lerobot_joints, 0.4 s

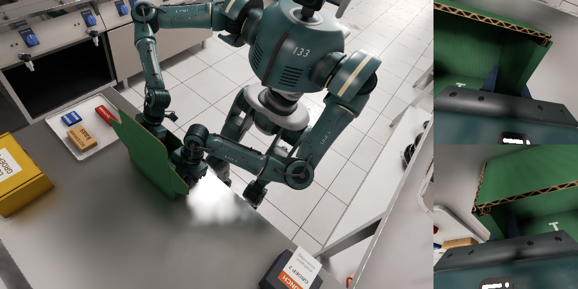R joints 82 47 -106 106 55 -60 70, 507 -204 27, 40 1 -92, -2 100 0, 9. L joints 56 8 -67 82 42 -96 64, 497 -5 30, 21 2 -98, -3 100 1, 32. Torso joints 460. Base. Camera 798 281 806, -51 -33 -79, -67 73 13
{"right_j1.pos": 82.0, "right_j2.pos": 47.2, "right_j3.pos": -106.5, "right_j4.pos": 105.6, "right_j5.pos": 54.7, "right_j6.pos": -59.9, "right_j7.pos": 70.2, "right_grip.pos": 8, "left_j1.pos": 55.5, "left_j2.pos": 7.5, "left_j3.pos": -66.8, "left_j4.pos": 82.2, "left_j5.pos": 41.7, "left_j6.pos": -95.9, "left_j7.pos": 64.0, "left_grip.pos": 29, "t1.pos": 460.5, "forward.pos": 0.0, "left.pos": 0.0, "turn_left.pos": 0.0}

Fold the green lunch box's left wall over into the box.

{"right_j1.pos": 82.0, "right_j2.pos": 47.2, "right_j3.pos": -106.3, "right_j4.pos": 105.8, "right_j5.pos": 54.6, "right_j6.pos": -59.5, "right_j7.pos": 70.4, "right_grip.pos": 0, "left_j1.pos": 55.2, "left_j2.pos": 8.8, "left_j3.pos": -66.4, "left_j4.pos": 82.8, "left_j5.pos": 42.5, "left_j6.pos": -96.3, "left_j7.pos": 63.3, "left_grip.pos": 17, "t1.pos": 460.4, "forward.pos": -0.1, "left.pos": 0.1, "turn_left.pos": 0.0}
